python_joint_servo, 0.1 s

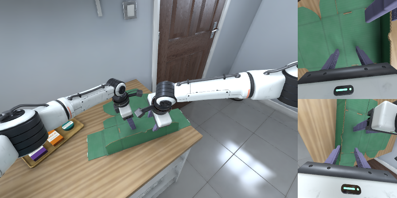R joints 91 26 -108 97 69 -62 -25, 535 -73 870, 35 9 -93, 91 22 36, 58. L joints 73 5 -89 45 80 -68 -36, 610 33 799, 12 -15 -98, -97 -24 -8, 70. Torso joints 380. Base. Camera 150 -10 1357, 75 -9 -66, -12 -99 0
right.servo_j([1.580, 0.454, -1.881, 1.695, 1.198, -1.088, -0.434])
right.gripper.move(0.058)
left.servo_j([1.280, 0.091, -1.547, 0.792, 1.402, -1.179, -0.624])
left.gripper.move(0.070)
torso.move(0.380)
base.move(0.000, 0.000, 0.000)

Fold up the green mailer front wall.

right.servo_j([1.541, 0.405, -1.880, 1.577, 1.210, -1.057, -0.497])
right.gripper.move(0.047)
left.servo_j([1.253, 0.087, -1.566, 0.791, 1.376, -1.137, -0.610])
torso.move(0.379)
